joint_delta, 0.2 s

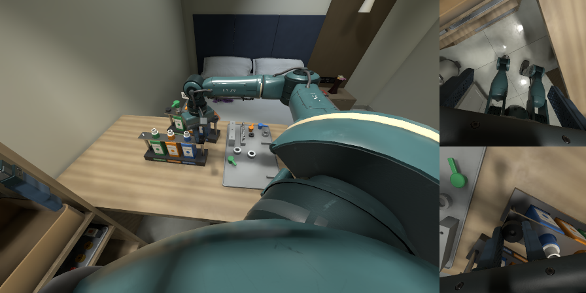R joints 84 62 -88 99 -94 86 -130, 465 -326 145, 0 0 -100, 22 97 0, 28. L joints 155 26 -132 120 -39 67 -119, 334 112 331, 0 0 -100, 0 -100 0, 110. Torso joints 415. Base. Head -45 45. Camera 87 -58 546, 50 -50 -71, -71 -71 0

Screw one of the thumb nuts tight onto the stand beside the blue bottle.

R498499503500499503770491 L500500500500500501500500 B500500500 E501500
